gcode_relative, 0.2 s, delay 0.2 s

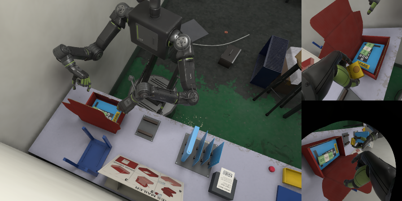R 580 -116 263, 60 26 -75, -48 87 -8, 41, tips 15 8 125, 15 86 126, 6 43 75, -10 40 66, -21 39 59. L 501 126 170, -7 -17 -98, -92 39 -1, 35, tips 16 -10 124, 15 -74 125, 7 -45 62, -10 -43 56, -22 -42 51. Base. Camera 844 546 1280, -38 -26 -89, -58 81 1

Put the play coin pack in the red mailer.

T1 G91 G1 X-0.1 Y0.4 Z0.1 A0.0 B0.0 C0.0 S41.5
T2 G91 G1 X9.8 Y-21.5 Z-8.2 A0.0 B0.0 C0.0 S19.8
